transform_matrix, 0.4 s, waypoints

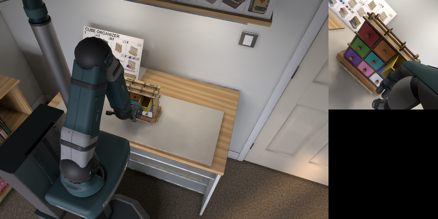R 55 412 159, 2 5 -100, 0 100 5, 12, tips 15 33 124, 21 61 126, 4 60 125. Base. Camera 409 -250 1108, -19 62 -76, 94 33 3
matrix: -1.000 0.001 0.018 0.055 0.002 0.999 0.045 0.412 -0.018 0.045 -0.999 0.159; gripper: 0.012; thumb: 0.015 0.033 0.124; index: 0.021 0.061 0.126; middle: 0.004 0.060 0.125
base: 0.000 0.000 0.000

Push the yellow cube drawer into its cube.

matrix: -1.000 -0.001 0.015 0.056 0.000 0.999 0.050 0.411 -0.015 0.050 -0.999 0.149; middle: 0.004 0.061 0.125
